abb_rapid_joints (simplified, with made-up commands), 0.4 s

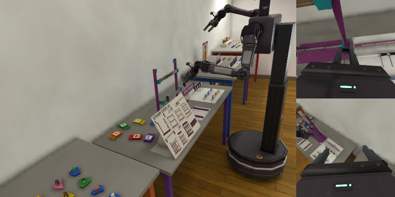R joints 116 60 -94 89 -59 23 83, 628 -224 581, 51 54 -66, 75 -66 4, 110. L joints -2 12 14 103 -26 -60 14, 561 347 200, 63 9 -77, -3 -99 -14, 22. Torso joints 847. Base. Camera -366 1824 800, 64 -66 -39, -75 -65 -11
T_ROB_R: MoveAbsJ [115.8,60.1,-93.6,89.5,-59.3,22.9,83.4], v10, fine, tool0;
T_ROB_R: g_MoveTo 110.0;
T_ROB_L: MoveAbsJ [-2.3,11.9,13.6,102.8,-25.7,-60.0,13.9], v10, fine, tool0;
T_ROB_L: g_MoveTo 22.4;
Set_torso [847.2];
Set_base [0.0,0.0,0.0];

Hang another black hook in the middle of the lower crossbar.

T_ROB_L: MoveAbsJ [3.5,13.0,28.2,96.0,-36.2,-59.6,14.2], v300, fine, tool0;
T_ROB_L: g_MoveTo 1.4;
Set_base [0.1,0.0,0.0];
